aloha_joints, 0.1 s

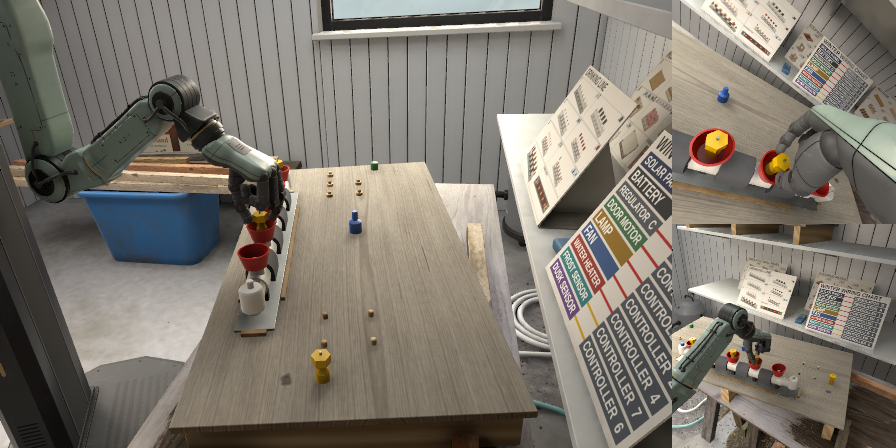R joints 29 -8 132 0 -86 -1, 445 -182 852, 0 0 -100, 88 -48 0, 13, tips 10 33 148, 29 77 150, 8 54 84, -14 50 74. Torso joints 620. Base. Camera 396 -1098 1264, 19 88 -44, 97 -24 -7
[0.513, -0.148, 2.301, 0.006, -1.503, -0.011, 0.12, 0.010, 0.033, 0.148, 0.029, 0.077, 0.150, 0.008, 0.054, 0.084, -0.014, 0.050, 0.074, 0.620, 0.000, 0.000, 0.000]

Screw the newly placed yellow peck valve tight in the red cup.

[0.513, -0.148, 2.301, 0.006, -1.503, -0.011, 0.01, 0.002, 0.042, 0.148, 0.038, 0.069, 0.150, 0.008, 0.054, 0.083, -0.014, 0.050, 0.074, 0.620, 0.000, 0.000, 0.000]
